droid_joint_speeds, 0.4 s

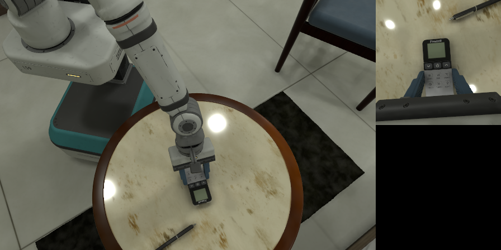R joints -64 53 99 129 -17 84, 375 532 570, 33 17 -93, 46 -89 0, 53. Torso joints 303. Camera 578 574 1284, -45 -12 -89, -21 98 -3

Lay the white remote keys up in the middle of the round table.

[0.00, 0.00, 0.00, 0.00, 0.01, 0.00, 0.38, 0.000]
